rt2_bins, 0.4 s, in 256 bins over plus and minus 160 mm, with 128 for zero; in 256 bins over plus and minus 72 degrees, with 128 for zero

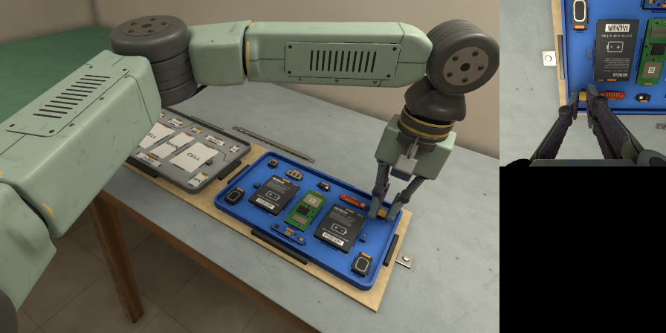R 635 -347 24, 0 0 -100, 32 95 0, 12. Camera 219 -205 381, 77 16 -62, 26 -96 7

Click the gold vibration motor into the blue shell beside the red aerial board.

0 128 128 122 128 128 128 255
